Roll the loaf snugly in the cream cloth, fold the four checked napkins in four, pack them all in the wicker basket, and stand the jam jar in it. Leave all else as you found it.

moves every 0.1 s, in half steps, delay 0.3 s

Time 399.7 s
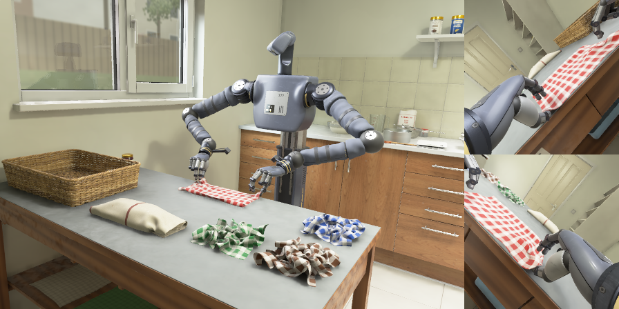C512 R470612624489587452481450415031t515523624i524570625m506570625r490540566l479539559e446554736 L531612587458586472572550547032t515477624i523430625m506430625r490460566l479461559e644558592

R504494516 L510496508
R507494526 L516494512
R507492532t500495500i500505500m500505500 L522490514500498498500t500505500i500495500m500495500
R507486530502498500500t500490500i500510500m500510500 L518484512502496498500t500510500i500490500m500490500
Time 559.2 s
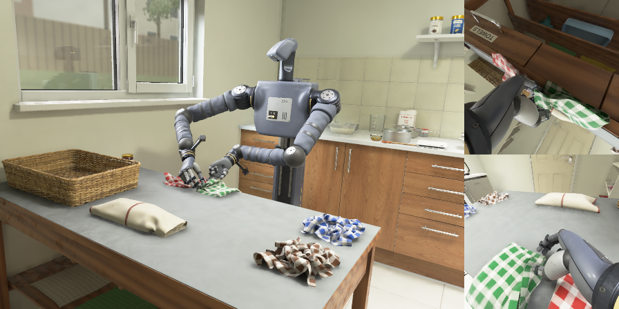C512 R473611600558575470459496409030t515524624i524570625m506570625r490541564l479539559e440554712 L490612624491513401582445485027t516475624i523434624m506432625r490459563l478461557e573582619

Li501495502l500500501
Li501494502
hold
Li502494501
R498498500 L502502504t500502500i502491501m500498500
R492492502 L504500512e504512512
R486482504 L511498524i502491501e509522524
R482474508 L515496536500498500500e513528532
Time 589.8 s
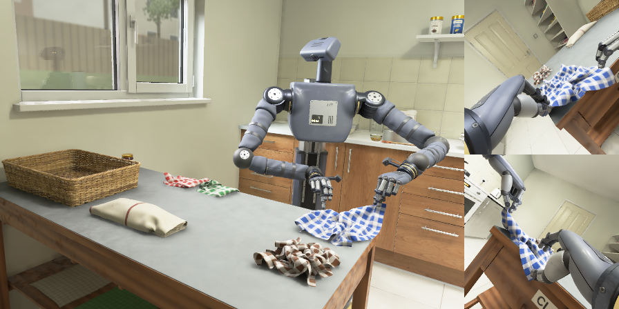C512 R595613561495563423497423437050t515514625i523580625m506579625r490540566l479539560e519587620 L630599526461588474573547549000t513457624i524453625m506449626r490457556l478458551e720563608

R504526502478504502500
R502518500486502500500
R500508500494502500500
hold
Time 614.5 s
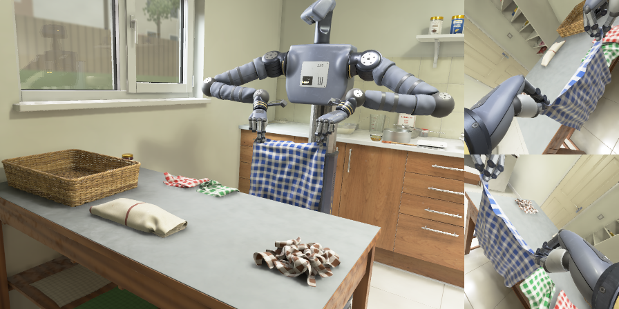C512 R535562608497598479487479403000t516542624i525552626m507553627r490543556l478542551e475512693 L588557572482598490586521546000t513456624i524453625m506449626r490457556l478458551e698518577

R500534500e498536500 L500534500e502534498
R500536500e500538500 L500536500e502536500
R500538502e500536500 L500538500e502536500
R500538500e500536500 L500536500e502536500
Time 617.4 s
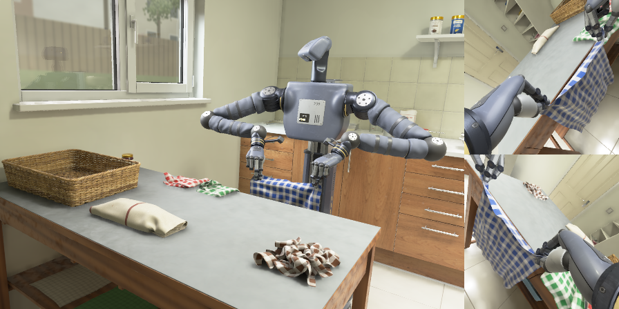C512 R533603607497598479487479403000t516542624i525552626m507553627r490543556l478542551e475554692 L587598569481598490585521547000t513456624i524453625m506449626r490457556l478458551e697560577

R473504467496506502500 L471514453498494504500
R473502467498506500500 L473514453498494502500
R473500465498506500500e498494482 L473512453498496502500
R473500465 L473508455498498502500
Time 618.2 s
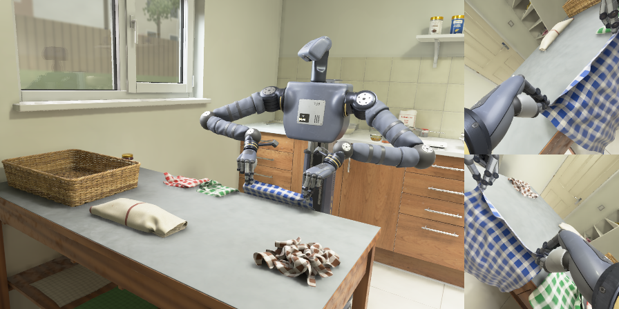C512 R523604592495597475480475405000t516542624i525552626m507553627r490543556l478542551e475554686 L574604550479597487581525553000t513456624i524453625m506449626r490457556l478458551e685568573

R471498463500502502500 L475498459
R471498463 L475496459
R471498463e500490480 L475496461e472492483
R471498463e498488480 L475498461
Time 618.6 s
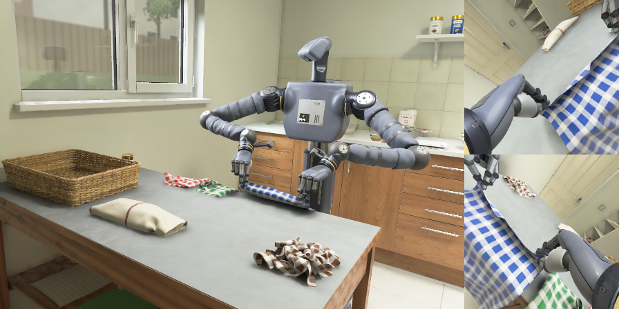C512 R517604584495597475479475405000t516542624i525552626m507553627r490543556l478542551e475553683 L568603542478597487581526553000t513456624i524453625m506449626r490457556l478458551e679568570

R471498463 L475498459
R471498463 L475498459
R469498461 L475498461
R471498463 L475498461
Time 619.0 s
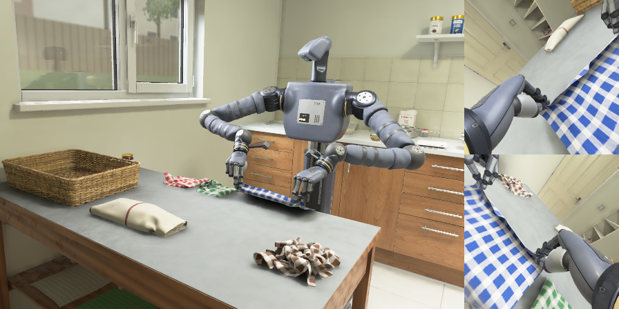C512 R512603575494597475479475406000t516542624i525552626m507553627r490543556l478542551e475552678 L563603533478597487581526553000t513456624i524453625m506449626r490457556l478458551e672567567

R471498463 L475496459
R471498463 L475498459
R471498463 L475498459
R469498463e503488476 L475498461
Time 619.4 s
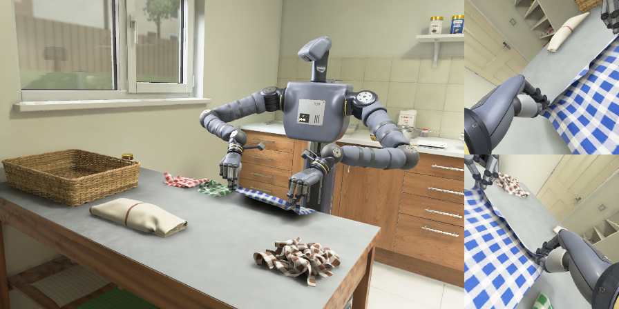C512 R506603567494597475479475406000t516542624i525552626m507553627r490543556l478542551e476551673 L557603525478597487581526553000t513456624i524453625m506449626r490457556l478458551e665567564

R471498463e503486474 L477496460
R471498463 L477496458
R471498463 L475498459
R471498465 L475496461
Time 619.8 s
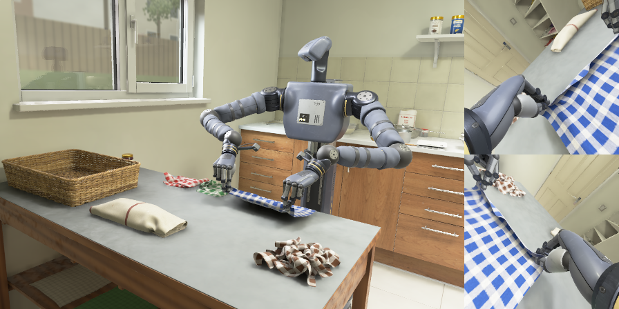C512 R500602558495597475479475406000t516542624i525552626m507553627r490543556l478542551e477549667 L551602517478597487581526553000t513456624i524453625m506449626r490457556l478458551e657565562

R475498471 L481498468
R482498478 L487498476
L496500486
R496500498
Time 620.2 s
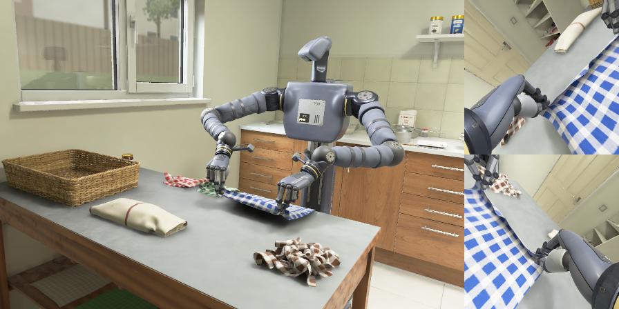C512 R494602550495597475479475406000t516542624i525552626m507553627r490543556l478542551e478548661 L545602508478597487581526553000t513456624i524453625m506449626r490457556l478458551e649563560

hold
hold
hold
hold
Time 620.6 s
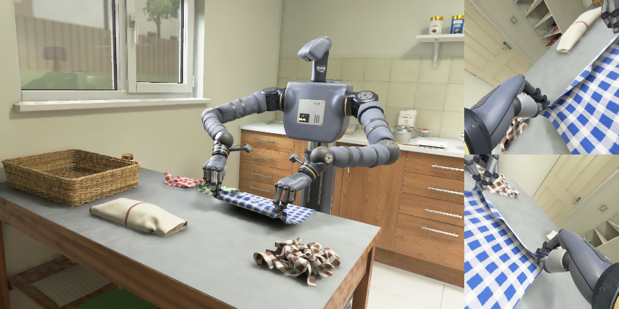C512 R492601547495597475479475406000t516542624i525552626m507553627r490543556l478542551e479547659 L543602505478597487581526553000t513456624i524453625m506449626r490457556l478458551e646562560

hold
hold
hold
hold
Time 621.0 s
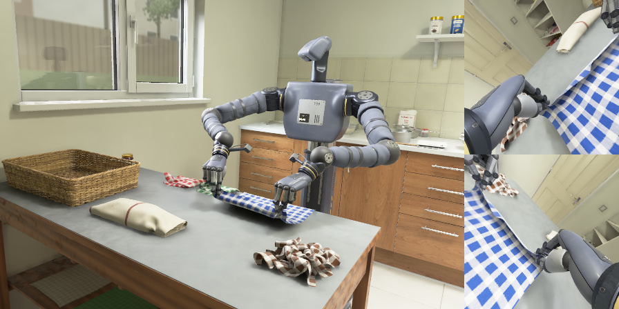C512 R492601547494597475479475406000t516542624i525552626m507553627r490543556l478542551e479547659 L543602505478597487581526553000t513456624i524453625m506449626r490457556l478458551e646562560

hold
hold
hold
hold
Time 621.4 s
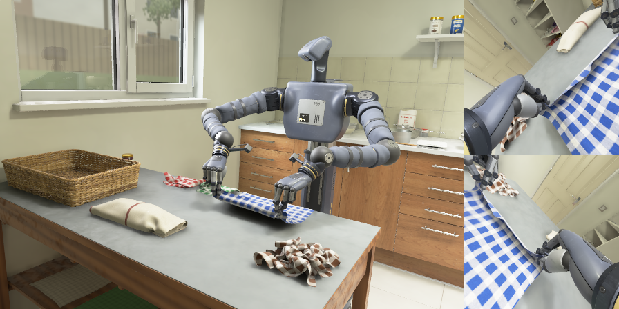C512 R492601547494597475479474406000t516542624i525552626m507553627r490543556l478542551e479547659 L543602505478597487581526553000t513456624i524453625m506449626r490457556l478458551e646562560

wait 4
L502498498
R496500500 L500498496
R494500498 L500496494498500498500
R496498498 L500494496
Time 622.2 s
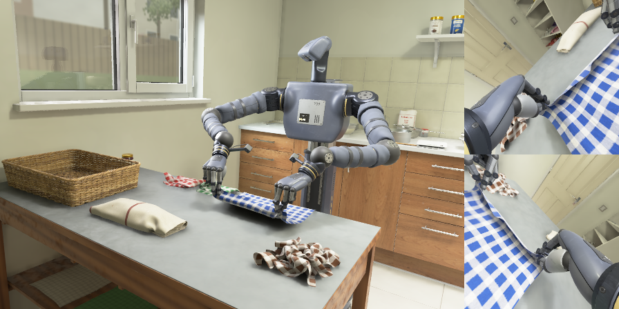C512 R492601547494597475479474406000t516542624i525552626m507553627r490543556l478542551e479547659 L543602505478597487581526553000t513456624i524453625m506449626r490457556l478458551e646562560

R500494506498500500500 L506492502498500500500
R506490514 L512486512
R513486524498502502500 L521480524498500500500
R519482532498502502500 L527474531498500502500e544496499
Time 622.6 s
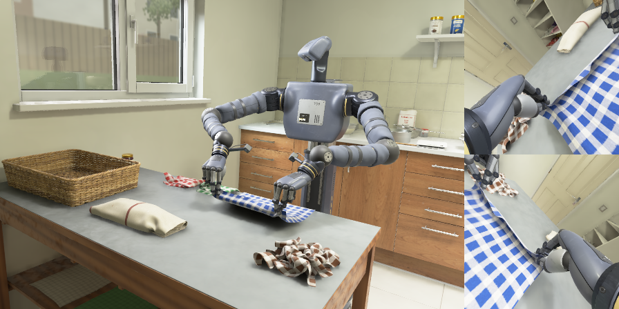C512 R492601546494597475479474406000t516542624i525552626m507553627r490543556l478542551e479547659 L543601505478597486581526553000t513456624i524453625m506449626r490457556l478458551e645562559

R521482536498500502500 L529472535498500502500
R521482538496500500500 L529472537498500502500
R521482536 L529474537498500502500
R521478536498502502500e489490526 L529472537498500502500
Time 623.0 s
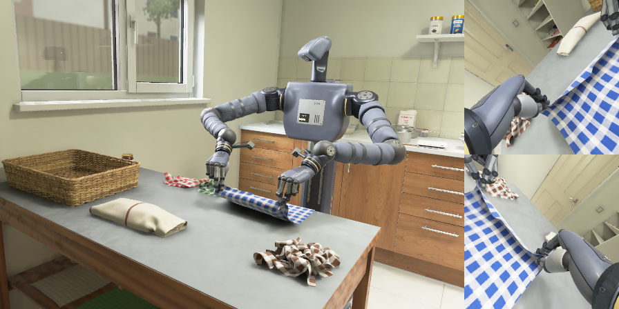C512 R495598551494596473479472406000t516542624i525552626m507553627r490543556l478542551e478547663 L547596510477596485580528553000t513456624i524453625m506449626r490457556l478458551e651562559

R521476536496502502500 L531470539498498502500
R521476536496502502500 L533470541498498504500
R521476536496502500500 L531468541496500504500
R523476534496502500500 L531472541496500502500
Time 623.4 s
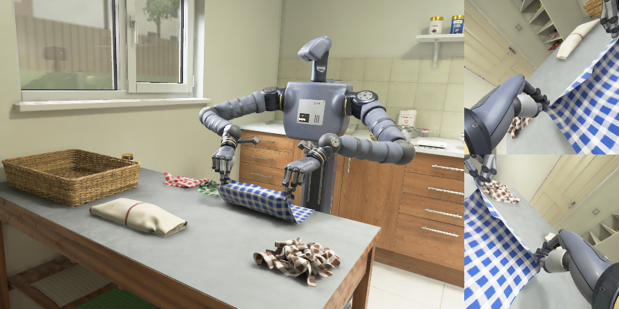C512 R500593558493595470479469407000t516542624i525552626m507553627r490543556l478542551e476547669 L552590518475595483579530553000t513456624i524453625m506449626r490457556l478458551e660562560

R521488534498502502500 L531484539498498502500
R521502534498500502500 L529496537498498504500
R519516532496500500500 L529514537
R519526532 L529528535498500502500
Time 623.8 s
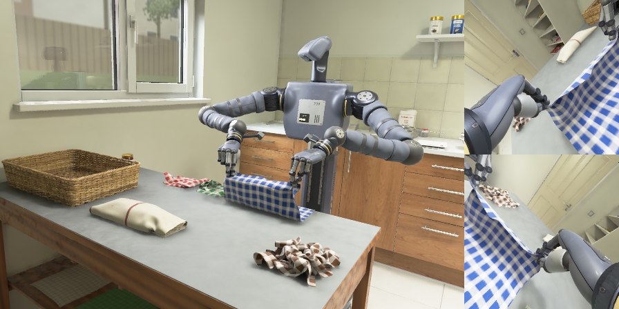C512 R505588565492594467478466409000t516542624i525552626m507552627r490543556l478542551e474546674 L558584527473594480578534553000t513456624i524453625m506449626r490457556l478458551e668562562

R519532532498502502500 L527536535
R519532530498502502500 L525536533498500502500
R517528524498500500500 L523528528e530506517
R510520518 L516520522e524500511
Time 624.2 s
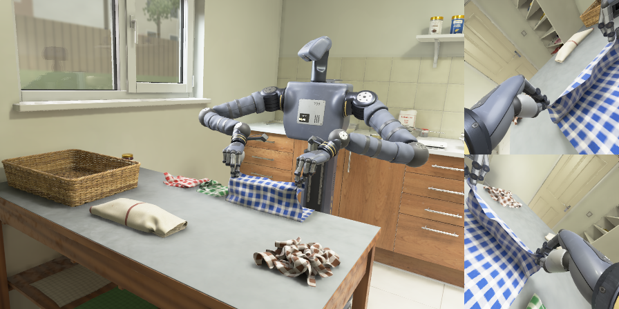C512 R509591571492593465478464409000t516542624i525552626m507552627r490543556l478542551e474549679 L563587534471593479577536553000t513456624i524453625m506449626r490457556l478458551e675564566

R504512510 L510510512
L504504504
R500502502
hold
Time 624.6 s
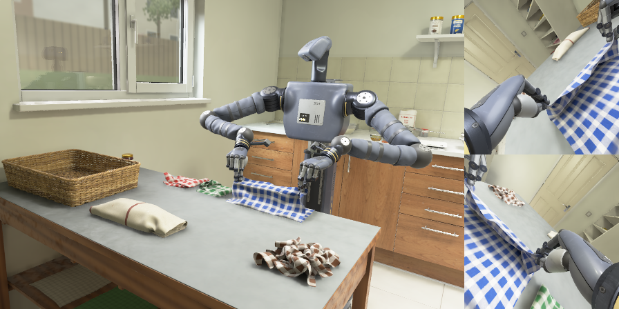C512 R512597576491593464478463410000t516542624i525552626m507552627r490543556l478542551e475553682 L567593540470593479576537553000t513456624i524453625m506449626r490457556l478458551e681566569

hold
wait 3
R502506506498500502500 L508508506498500502500
R508514514496502502500 L514518516498500504500
R515522524494502502500e504514514 L521528526496500504500
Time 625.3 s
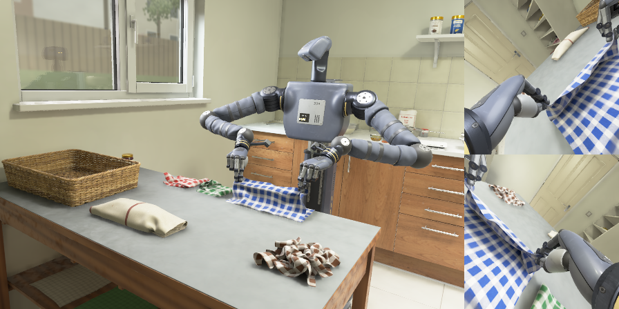C512 R512597577491593464478463410000t516542624i525552626m507552627r490543556l478542551e475553682 L567593540470593479576537553000t513456624i524453625m506449626r490457556l478458551e681566570

R517526528494502502500 L525534531494500506500
R519530530494502502500 L527536533496500506500
R519530530492502502500 L527536535496498506500
R519528530492502502500 L525536533496498506500
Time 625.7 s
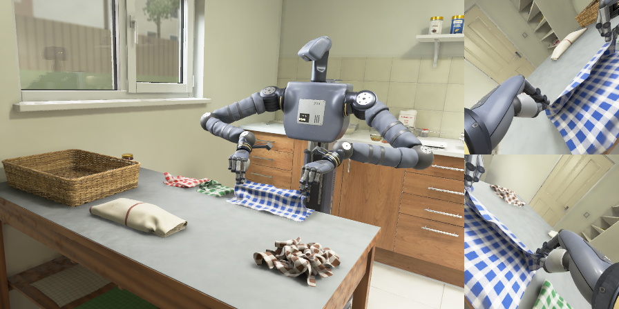C512 R515600580490591461478459411000t516542624i525552626m507552627r490543556l478542551e476555684 L570598544467592477575540552000t513456624i524453625m506449626r490457556l478458551e684568573

R517528528492502502500 L523532532494500506500
R515526526492500502500 L521528526494500506500
R513522524494500502500 L519526524496500506500
R512520522494500502500 L517524524496500506500
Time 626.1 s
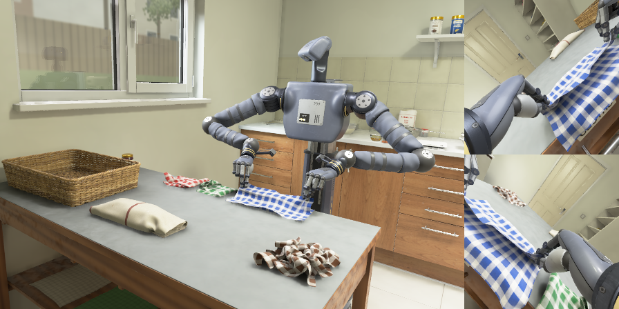C512 R518606585488589456478455414000t516542624i525551626m507552627r490543556l478542551e478560689 L575604550463589474573545552000t513456624i524453625m506449626r490457556l478458551e691573581

R512520520492500502500 L516522522496500506500
R510518518494500502500 L514518518496500504500
R508514514 L510514512496500504500
R502508506498500500500 L506508506
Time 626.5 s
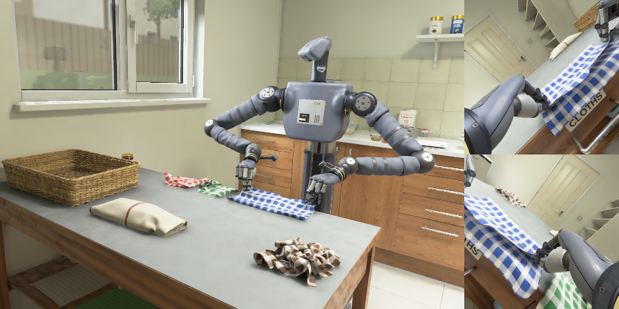C512 R522611590487586451478449417000t516542625i525551626m507552626r490543556l478542551e480564693 L579611556459586471570551550000t513456624i524453625m506449626r490457556l478458551e696576589

R500502502
hold
hold
R500500504 L500498500
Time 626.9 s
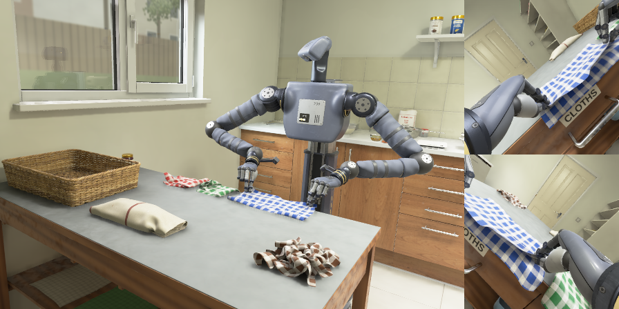C512 R523613592487585449479447418000t516541625i525551626m507552626r490543556l478542551e481567696 L581613558456585469569553549000t513456624i524453625m506449626r490457556l478458551e698578595

R502498508 L500496502
R504496510502502500500e498496498 L500496502
R504496508e498496496 L502496502500500498500
R502498504
L500498500
